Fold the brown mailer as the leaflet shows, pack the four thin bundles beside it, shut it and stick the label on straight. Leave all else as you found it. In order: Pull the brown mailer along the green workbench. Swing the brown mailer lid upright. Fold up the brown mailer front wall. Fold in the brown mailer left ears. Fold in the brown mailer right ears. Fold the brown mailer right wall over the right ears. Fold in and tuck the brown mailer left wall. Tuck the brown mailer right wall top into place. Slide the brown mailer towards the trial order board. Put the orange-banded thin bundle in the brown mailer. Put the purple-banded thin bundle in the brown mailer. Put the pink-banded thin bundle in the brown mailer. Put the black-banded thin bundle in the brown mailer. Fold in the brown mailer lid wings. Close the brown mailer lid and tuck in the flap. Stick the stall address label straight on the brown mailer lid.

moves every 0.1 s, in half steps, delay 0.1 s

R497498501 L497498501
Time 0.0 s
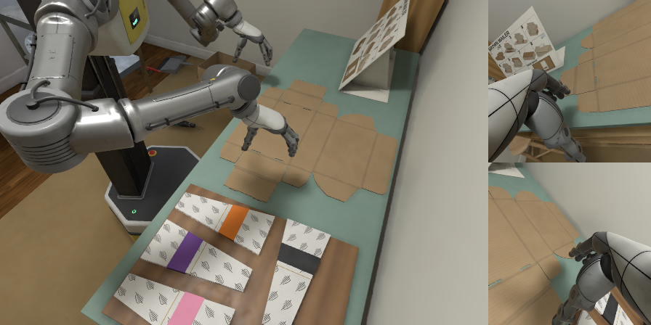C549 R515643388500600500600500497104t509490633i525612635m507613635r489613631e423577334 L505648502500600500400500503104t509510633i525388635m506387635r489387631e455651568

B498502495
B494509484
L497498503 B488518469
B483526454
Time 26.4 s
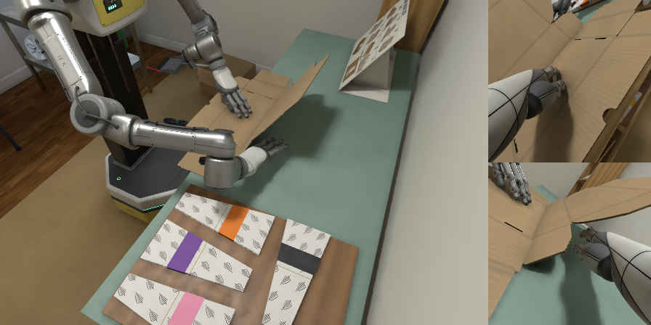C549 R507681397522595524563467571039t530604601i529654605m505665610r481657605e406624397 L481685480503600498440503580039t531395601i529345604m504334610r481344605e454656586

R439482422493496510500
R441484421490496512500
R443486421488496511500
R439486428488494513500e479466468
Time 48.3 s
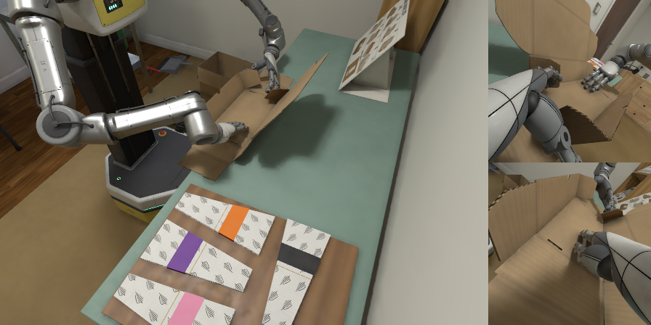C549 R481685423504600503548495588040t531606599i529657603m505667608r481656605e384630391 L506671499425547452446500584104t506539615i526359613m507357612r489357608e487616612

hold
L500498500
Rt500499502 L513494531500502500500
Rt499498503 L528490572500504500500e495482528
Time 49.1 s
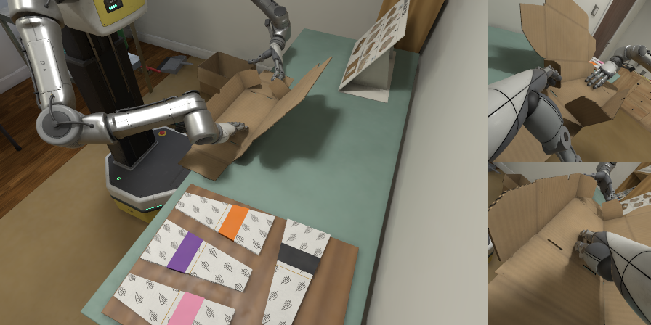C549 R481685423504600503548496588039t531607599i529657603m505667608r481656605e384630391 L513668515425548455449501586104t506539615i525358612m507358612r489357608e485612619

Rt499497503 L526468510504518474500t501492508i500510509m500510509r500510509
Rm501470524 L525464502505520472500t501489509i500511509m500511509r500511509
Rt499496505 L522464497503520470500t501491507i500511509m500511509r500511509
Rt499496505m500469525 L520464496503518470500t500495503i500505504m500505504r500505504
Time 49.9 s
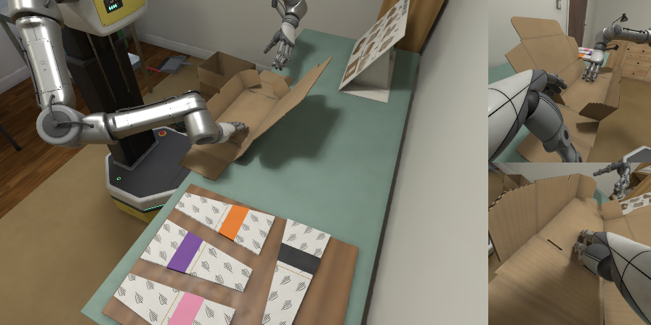C549 R481685424504600503548496588040t531606600i529657603m505667608r481656605e384630391 L524654520443578477478513597104t507525627i525376628m507376628r489375624e492600618

Rt499495506 L483482467504518468500t501490505i500510506m500511506r500511506
L476484463503520470500t501490506i500511505m500511504r500511504
L473488460503520470500i500505503m500505502r500506502
Rt498494506 L471488459501518469500t500499500i500503501m500504500r500504500
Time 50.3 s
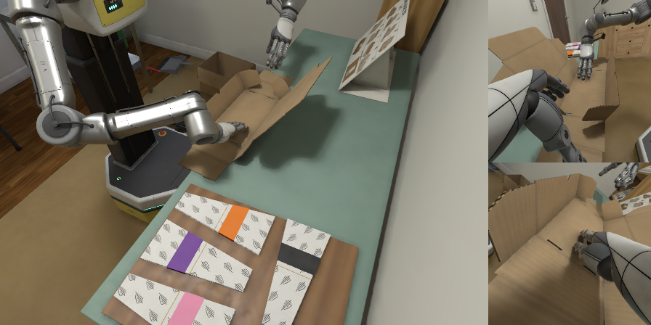C549 R481685424504600503548496588040t531606600i529657603m505667608r481656605e384630391 L521651513460591486496513599104t508515631i525387634m507387635r489387631e495596616

Rt498494507 L471486459501518469500t500498501i500502500
L471486459503518470500t501496501
Rt499495506 L470490457503520470500
Rt498494507 L469494452503520471500e517498467
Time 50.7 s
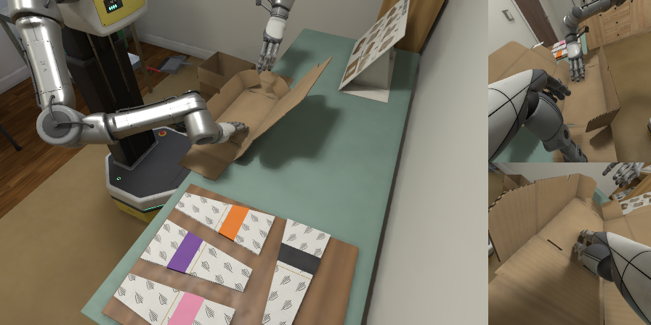C549 R481685424504600503548496588040t531606600i529657603m505667608r481656605e384630391 L516648505481598492513510599103t509511633i525392635m507391635r489391631e497594613

Rt498493507 L471504440502518480500t500498500e522506450
Rt498493508 L472514428502516486500
L475526421505516491500
L474536416504516495500
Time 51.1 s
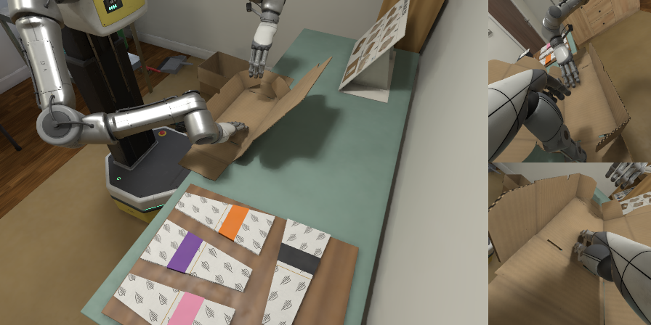C549 R481685424504600503548496588041t531605600i529657603m505667608r481656605e384630391 L510649492497600496528505596099t509506633i525392635m507391635r489391631e501595602

Rm501472523 L477546421503514497500
L479558433503512497500
Rt498492508 L483572453501508498500
L490586472
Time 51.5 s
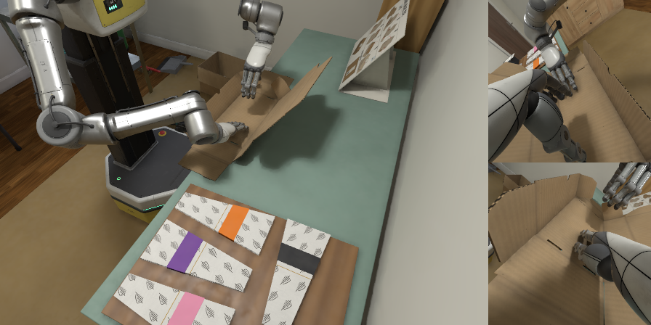C549 R481685424504600503548496588040t531606600i529657603m505667608r481656605e384630391 L505659476500600500539500592098t509506633i525392635m507391635r489391631e504603584

Rt498492509 L495574488500500500500
L499552497
Rt498494508 L499540502
R490526497t498492508 L501536503
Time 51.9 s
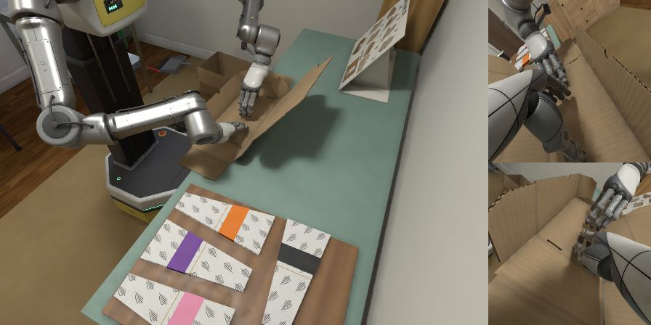C549 R481685424504600503548496588040t531605600i529657603m505667609r481656605e384630391 L504675472499600500540500592098t509506633i525392635m507391635r489391631e501611578

R490498497t498492509 L502524501
R493464496t498491509m501473523
R495456494t499496504 Lm498499502
R497462495t501504496m501483512
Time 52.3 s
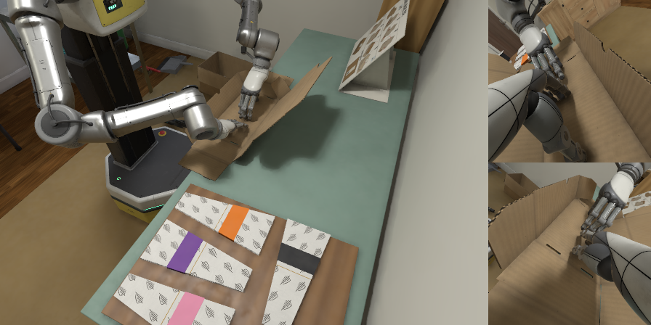C549 R480681424501600500548499588041t529598608i529657603m504655620r481656605e385628390 L504677471500600499540501592099t509507633i525392635m508392634r489391631e500613578

R499478497t501506494m501492504 Lt500499501i500499500m497498503
R500490500t502506494m500510493
R500498500m499523482 Lm497497503
Rm499523481 Lm497496502
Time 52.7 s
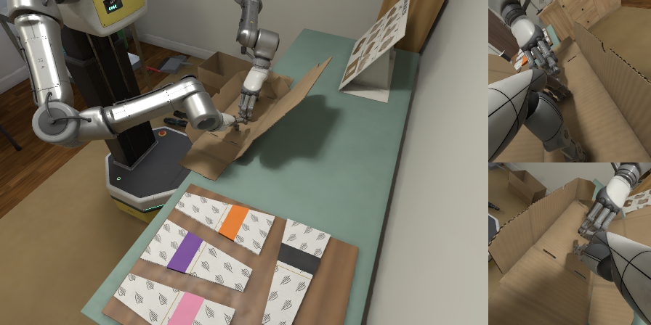C549 R480676423498600496548505588030t530603603i529657603m506641630r481656605e386625388 L504677471500600498540502592099t509507634i525391635m508393635r489391631e500613578

Lt500498500m496496502
Rm500506494 L501522504m496495502
hold
R503502499
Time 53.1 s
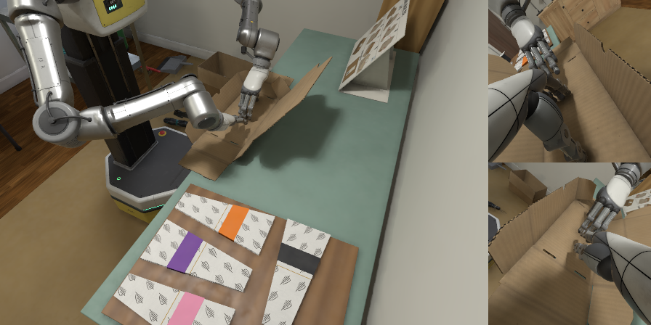C549 R480676423498600495548505588040t530604601i529657603m505664611r481656605e386625388 L504677471500600497540502591099t509507633i525391635m507393635r489391631e500613579

Lm496494501
Lt500498501
hold
Lm495493501
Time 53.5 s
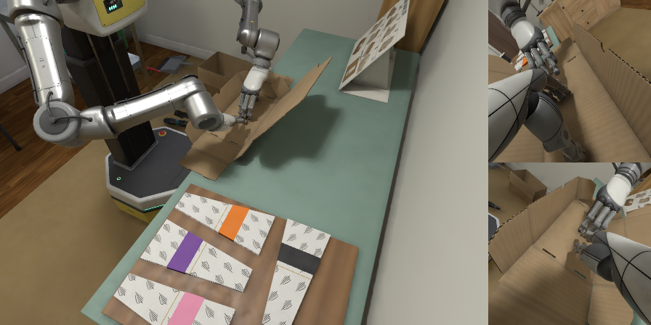C549 R480676423498600495548505588041t530604601i529657603m505666610r481656605e386625388 L504677471500600497541503591099t509507634i525391635m507393635r489391631e500613579

R500498500
R500494500
R490488486500502500500 Lm496493501
R466484454500508500500 Lm496493501
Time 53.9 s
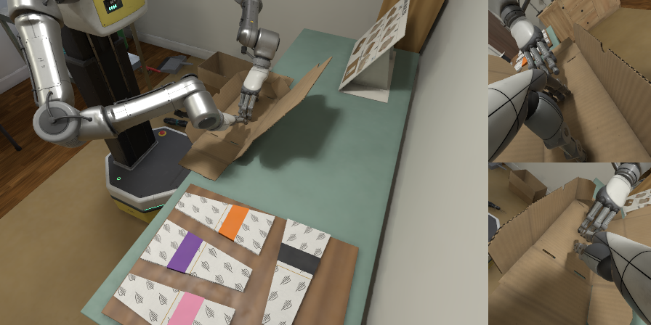C549 R480675423498600495548505588041t530604601i529657603m505666610r481656605e386625388 L504677471500600497541503591099t509506634i525391635m506392635r489391631e500613579

R445484428500512500500 Lt500498500
R437484421502514501500
R439486428503516503500
R445490441507520504500 Lm497494501
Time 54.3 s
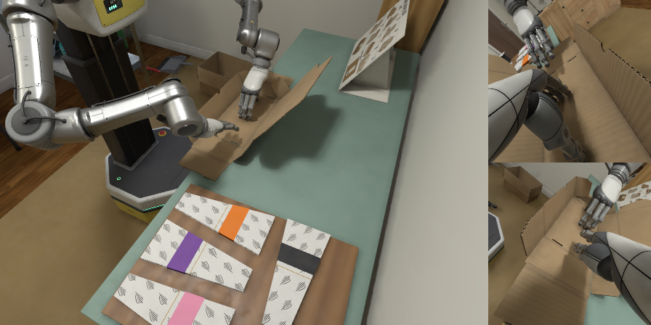C549 R469671410498600496555505584041t530604601i529657603m505666610r481656605e373620382 L504677471500600497540502591100t509507634i525391635m506391635r489391631e500613579

R452492453510524507500
R456494467512526508500 Lm498494500
R459498477514528509500
R462498482516532509500
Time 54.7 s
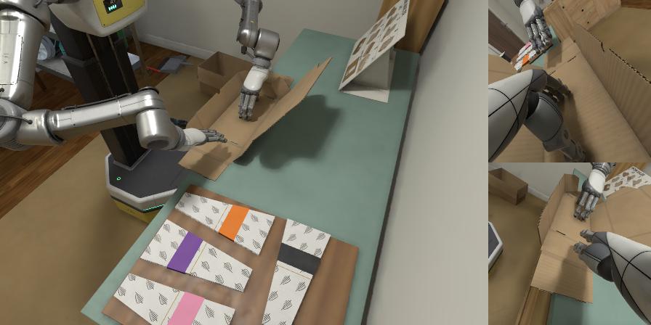C549 R458669399494600504568502573041t530604601i529657603m505666610r481656605e359616379 L504677471500600497540502591100t509507634i525391635m506391635r489391631e500613579

R465496485516532509500
R466496487516532509500 Lm498495501
R468494488516532509500
R470494488516532509500
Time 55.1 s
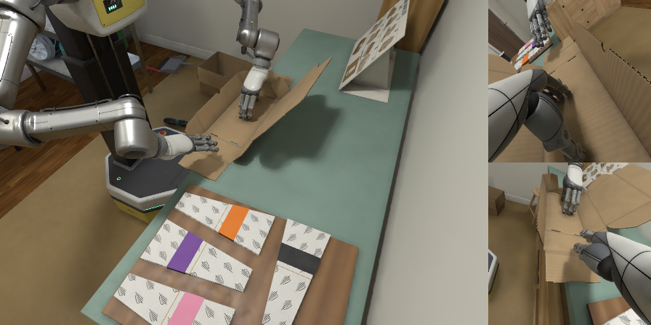C549 R450668396490598518584499554041t530604601i529657603m505666610r481656605e349615379 L504677471500600498540502592100t509507634i525391635m506391635r489391631e500613578

R474494490516530509500 Lm499495501
R477494495518530508500
R482498498518530504500 Lt500497500
R490504505518530502500
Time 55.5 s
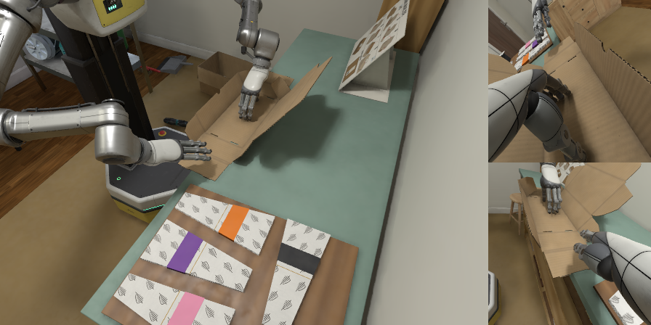C549 R443667395490594533595499532041t530604601i529657603m505666610r481656605e339613379 L504677471500600498540502592100t509507634i525391635m506391635r489391631e500613578

R498510514520530498500
R502514520520530496500 Lm499496502
R504514520520530496500
R509512519521530494500 Lt500496501
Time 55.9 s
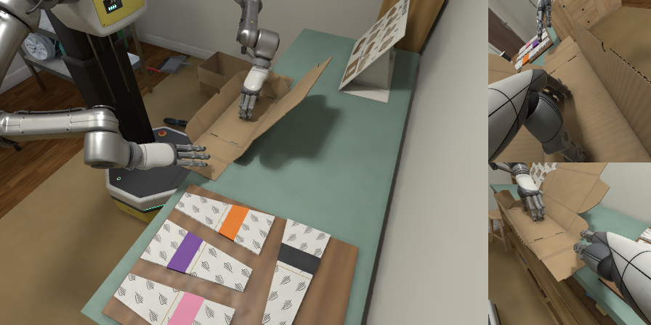C549 R443668398501588548599494509041t530604601i529657603m505666610r481656605e332616383 L504677471500600498540502592100t509507633i525391635m506390635r489391631e500613579

R510512520521530494500
R512512521519530493500
R512510521519530493500 Lt501496501
R515508519521530494500 Lt501496502
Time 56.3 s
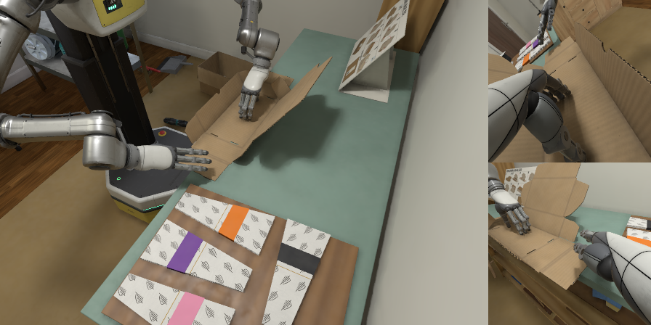C549 R445670402517579559598491484041t530604601i529657603m505666610r481656605e326623390 L504677471500600497540503592100t509507633i525391635m507391635r489391631e500613579

R517508520521530494500
R517506518519530493500 Lm499497501
R519504519521530494500
R522504517521530494500 Lt500498500i500501500
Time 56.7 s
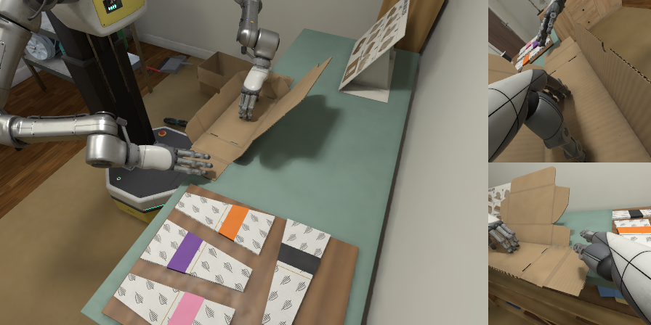C549 R450671406535568564592490461041t530604601i529657603m505666610r481656605e323633400 L504677471500600497540503592099t509506634i525391635m507391636r489391631e500613579

R524502516519532493500 Lt500496501i500503501m499500500
R525502514519532493500 Lt500491501i500506501m500502500
R525500512521530494500 Lt500490502m500503500
R528500511521530494500 Lt500492501i500503500
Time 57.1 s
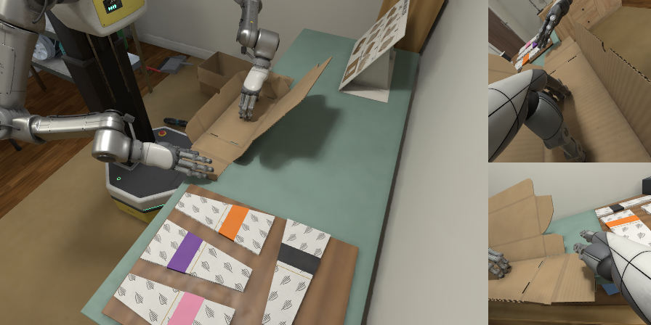C549 R455671409553556564579494439041t530604601i529657603m505666610r481656605e324647416 L504677471500600498540502592098t509507634i525393636m507391634r489391631e500613578

R524500510516526497500 Lt500493501i500501500m500502501
R513500506507514498500 Lt500495501i500500501
Lt500496501
Li500499500
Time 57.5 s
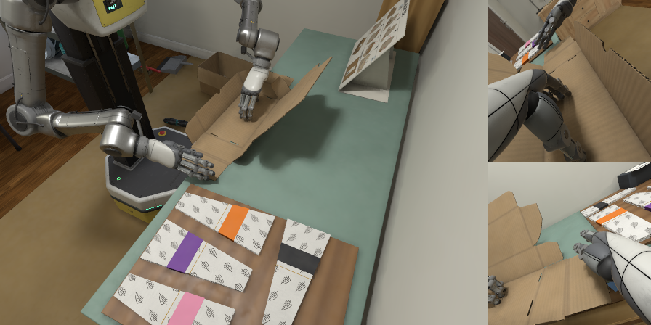C549 R460671411565547559567500426041t530604601i529657603m505666610r481656605e328657432 L504677471500600498540501592098t509507634i525394636m507391634r489391631e500613578

Lt500497500m499502501
Rt500499501
Rt495479519i499498502m500498501r500500501
Rt486436535i498495504m501492503r502498502 Lt500497501
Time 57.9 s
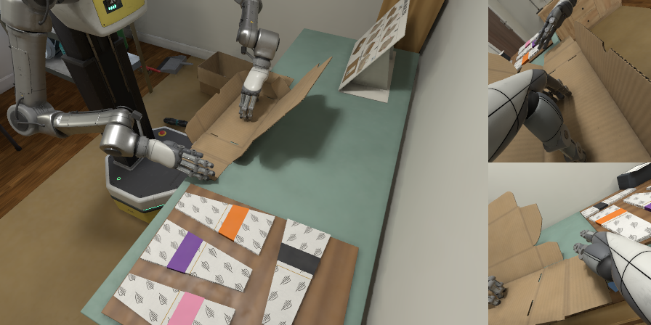C549 R460671411566547559567500426041t530604601i529657603m505666610r481656605e329657433 L504677471500600498540501592099t509507633i525394636m507391634r489391631e500613578

Rt480395527i497489507m501486502r505493503
Rt481384500i497489506m502482500r506491502
Rt488418484i498492504m501490498r505493500
Rt495455479m501495498
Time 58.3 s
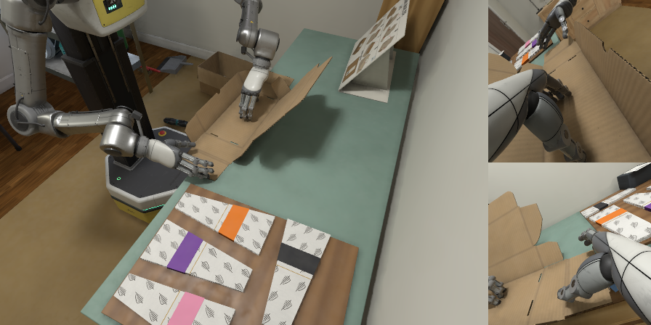C549 R460671411565547559567500426104t511506636i526646610m506650614r486649609e329657433 L504677471500600498540501592099t509507634i525394636m507391634r489391631e500613578

Rm500497499r502496500
Rt499492493r501497500
hold
R508498513 Lm500501502
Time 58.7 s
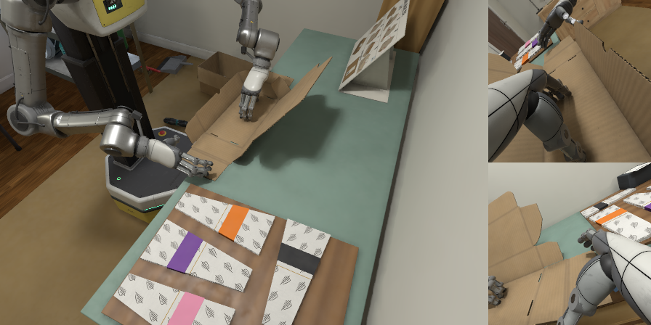C549 R460671411565547559567500426104t506462616i525643612m507643612r489643608e329657433 L504677471500600498540501592098t509507634i525394636m507391634r489391631e500613578

R521498528 Lt500498500
R526500536
R528500536500498500500
R532498518500500500500 Li500498499
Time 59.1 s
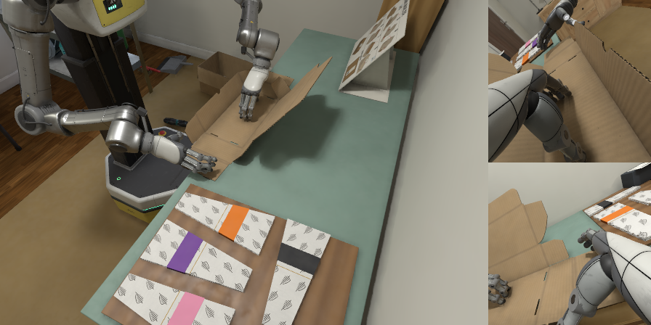C549 R464671416565547559567500426104t506461614i525643612m507643612r489643608e332659437 L504677471500600498540502592099t509507633i525394636m507391634r489391631e500613578

R537500495500504500500
R543500482500506500500 Lt500498501
R544500480500506500500
R545500485500510500500
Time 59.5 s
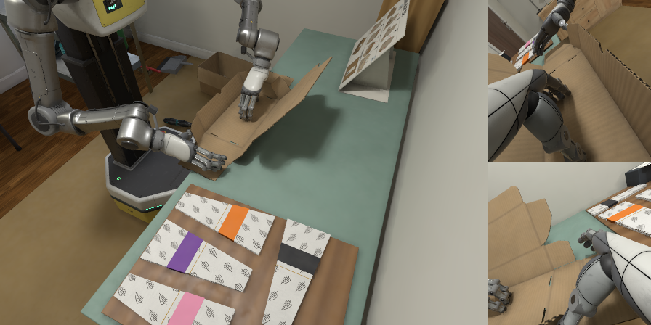C549 R472671416566547558566500425104t506461614i525643612m507643612r489643608e341662438 L504677471500600498540502592100t509507633i525392635m507391634r489391631e500613578

R543500489500514500500
R542500499500516500500e554514542
R541500511499518502500e548512547
R535500522499518502500e541510555
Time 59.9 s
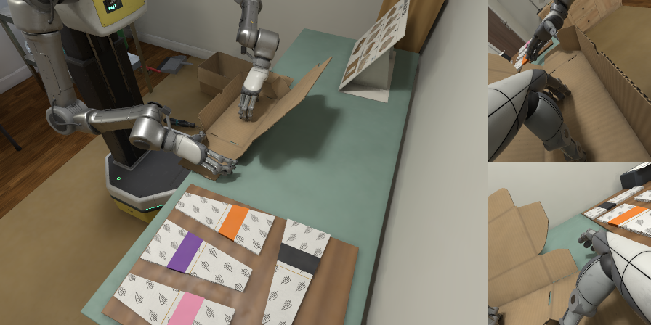C549 R482671413571546553559500420104t506461614i525643612m507643612r489643608e352665443 L504677471500600498540502592100t509507634i525392635m507391634r489391631e500613578

R530500532500518500500e540512573
R520500542498518499500e533510588
R510500547498516499500e525506592
R506498535e516500568
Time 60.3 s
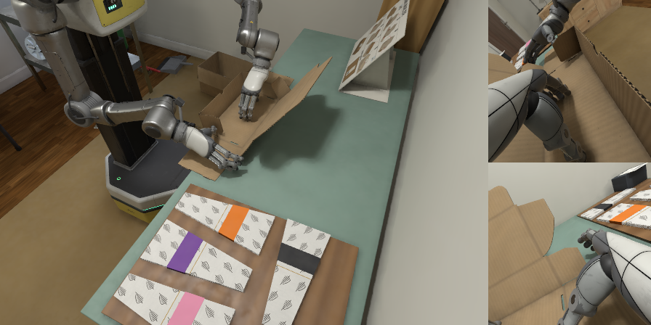C549 R488671419577547543549500413104t506461614i525643612m507643612r489643608e359667457 L504677471500600498540502592100t509507634i525392635m507391634r489391631e500613578

R501500515e507500530
R494502486500490500500e483500453
R485504460500476500500i500498501m501499501e459492372
R481502446500466500500e447474328
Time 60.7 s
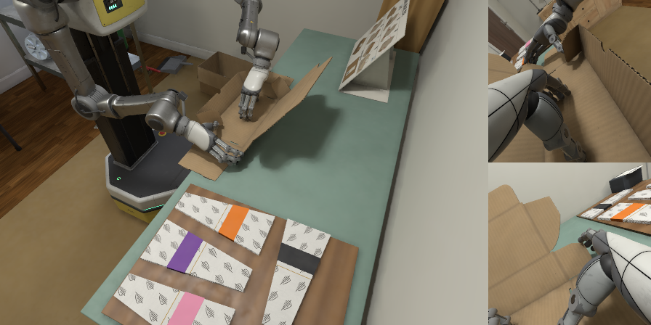C549 R488670422578547542548499412104t506461614i525643611m506643612r489643608e360667462 L504677471500600498540502592099t509506634i525392635m507390634r489391631e500613578

R480500445502464501500
R481500454502464501500
R485498468500464500500i500501500
R488498477500464500500
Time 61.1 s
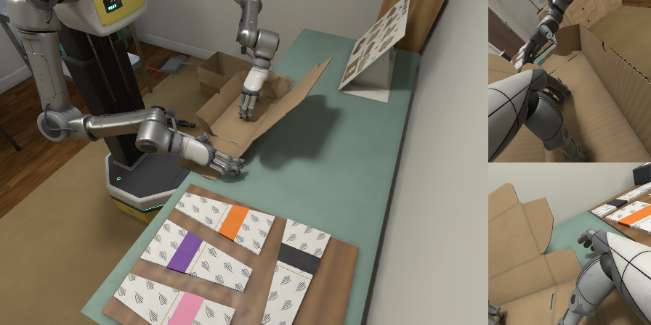C549 R484671413564547561569500427104t506461614i525642612m507643612r489643608e350659426 L504677471500600498540502592100t509507634i525392635m507391634r489391631e500613578

R491500482500464500500
R492500485499464502500
R494500486499464502500
R498500493499464502500
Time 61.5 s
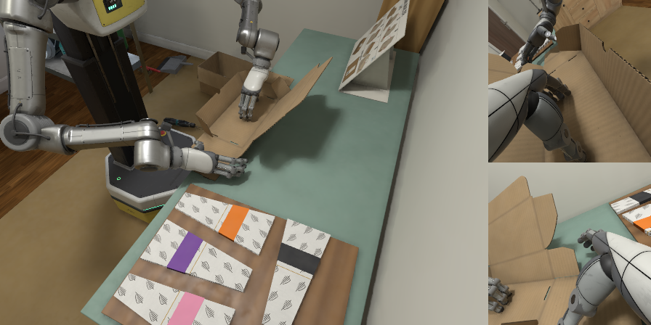C549 R482671409546547575586499448104t506461614i525643612m507643612r489643608e350640397 L504677471500600498540502592100t509507634i525392635m507391634r489391631e500613578

R502496501499464502500
R505496506500464500500
R505498510500464500500
R490498518500472500500
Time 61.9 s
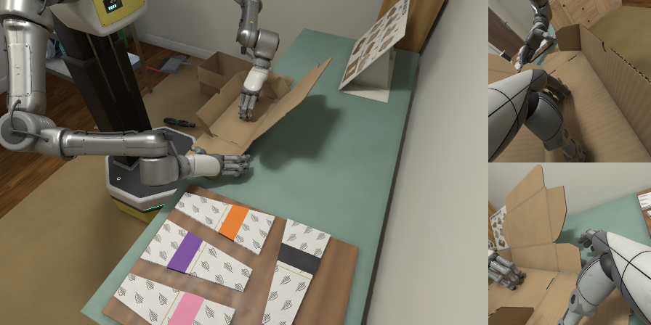C549 R481671409525547585596499472104t506461614i525643612m507643612r489643608e360633391 L504677471500600498540502592100t509507634i525392635m507391634r489391631e500613578

R467496523
R455498530500496500500
R452500531499496502500i500499500
R458500535501494503500i500498501
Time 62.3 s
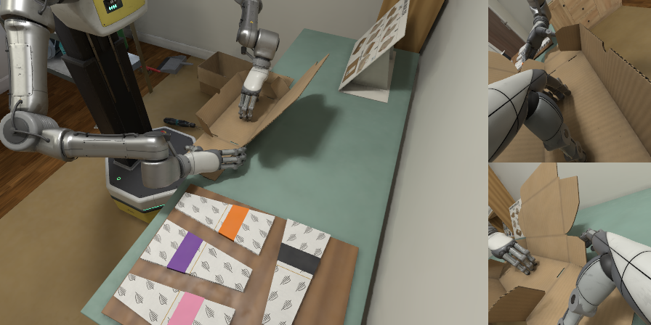C549 R475671414514547587599499484104t506461614i525644611m507643612r489643608e358633391 L504677471500600498540502592100t509507634i525392635m507391634r489391631e500613578

R463500539500494500500
R473500546500492500500i500497502
R482500549502490501500i500497502
R496500551502488501500i500496503
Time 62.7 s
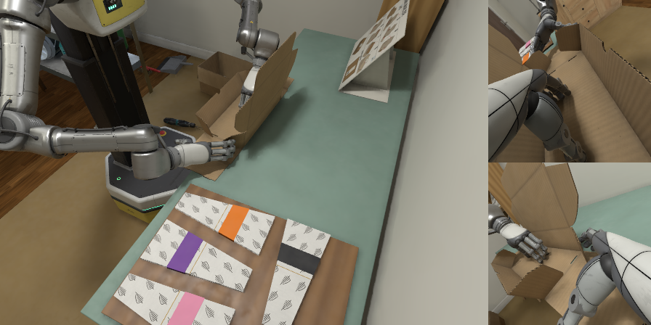C549 R467671422511547587599500488104t506461614i525644610m507643612r489643608e351633391 L504677471500600498540502592100t509507634i525392635m507391634r489391631e500613578

R509502551500488500500e523504501
R525500548500490500500
R535498542500492500500
R527498527
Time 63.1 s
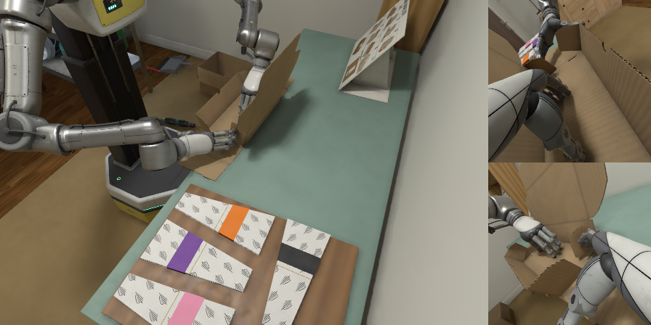C549 R468671433504547588600499496104t506461614i524641613m507643612r489643608e354635392 L504677471500600498540502592100t509507634i525392635m507391634r489391631e500613578

R511500512i501500500
R501500503i500502499
hold
Ri500502499
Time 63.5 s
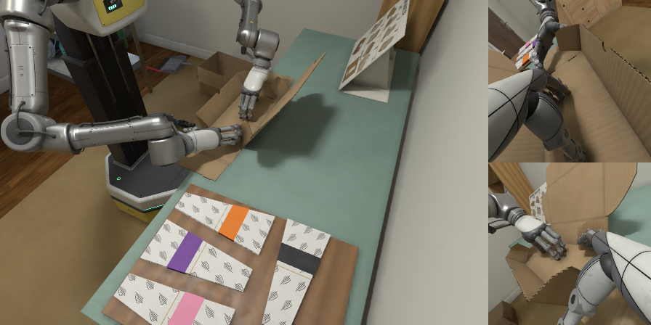C549 R471671436503547588600499497104t506461614i525641613m507643612r489643608e358636393 L504677471500600498540502592100t509507634i525392635m507391634r489391631e500613578

hold
R500500500r499501501
R483498476500494500500
R459494443499486502500
R446490424498482499500
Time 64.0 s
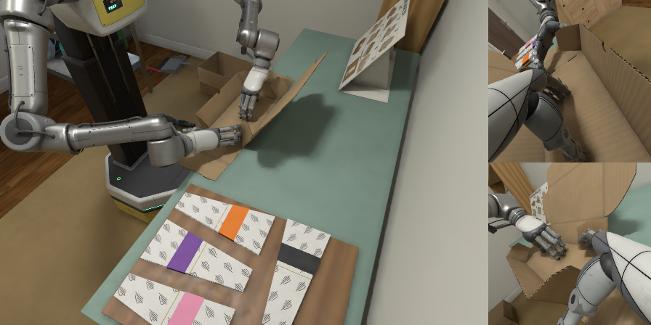C549 R470671434501547588600499499104t506461614i525642612m507643612r489644609e357635392 L504677471500600498540502592100t509507634i525392635m507391634r489391631e500613578

R444490424499480497500i500499501m500499501r500497502
R450490434495482496500t500502502i500495505m500496505r500494505
R456490446488484492500t501506504i500492507m500493507r500491508
R462492461484486484500t501508508i500489509m500490509r500489509
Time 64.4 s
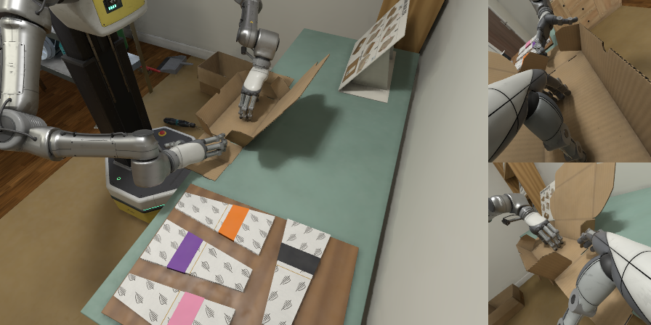C549 R458669418491549587599497512104t506461615i525641614m507642614r488641611e354630388 L504677471500600498540502592100t509507634i525392635m507391634r489391631e500613578

R469494471481488481500t501511509i500489509m500489509r500489509
R473494479478488478500t501511508i500489509m500489509r500489508
R474494483476488478500t501512505i500489508m500489508r500489508
R476494484476490478500t501509504i500489508m500489508r500489507
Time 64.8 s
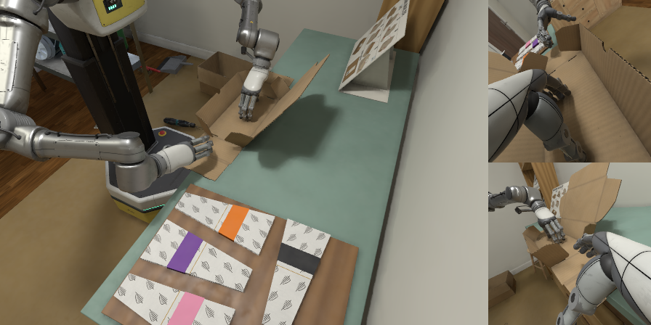C549 R450668411491563577597486522104t507472624i525628625m507629625r488628622e348627386 L504677471500600498540502592100t509507634i525392635m507391634r489391631e500613578

R476494484476490476500i500489507m500489507r500489507
R476494482476490476500t500503501i500489506m500489505r500489504e467486498
R476496484476490476500t500503501i500488503m500488502r500489502
R475496486476492476500t501506503i500488501m500489501r500489500
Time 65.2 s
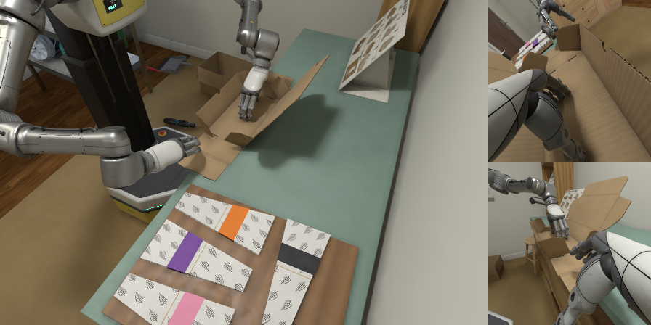C549 R445667406499577563591474533104t508482629i525614634m507615634r488614631e341624386 L504677471500600498540502592100t509507634i525392635m507391634r489391631e500613578

R473500485478494476500t501506503i500490500m500489500r500489500
R471512491483498474500t501507503i500496500m500495500r500495500
R470522497486502470500t501508502i500497500m500495500r500496500
R466532502489506469500t502510501i500498500
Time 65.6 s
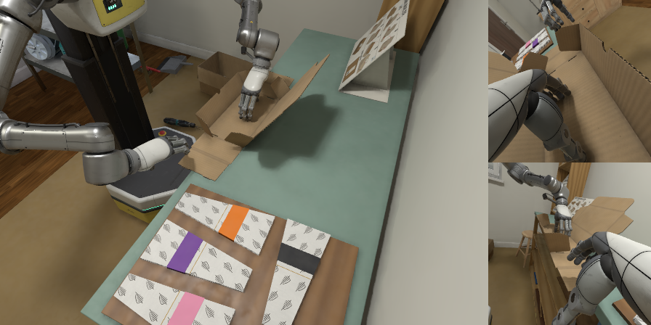C549 R439668402513586550583463542097t509488632i525601635m507602635r488601631e331624389 L504677471500600498540502592100t509507634i525392635m507391634r489391631e500613578

R463540505491508470500t502510501r500499500
R463544505493510468500t501505500
R463546505494512467500t501505500
R468550507495510469500t500505501i500497500m500498500
